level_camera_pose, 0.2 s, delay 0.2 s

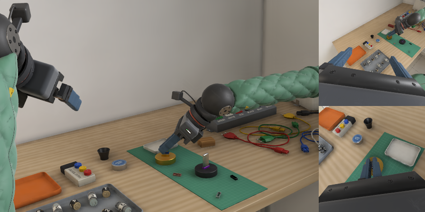R -10 424 998, -72 68 13, 18 0 98, 7. L -209 156 635, 4 53 85, 93 29 -22, 110. Camera 467, -2 29 96, 100 5 0
R498606499428568513518500598007 L448539409504553585593529478110

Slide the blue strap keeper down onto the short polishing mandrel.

R498607499428568513518500598026
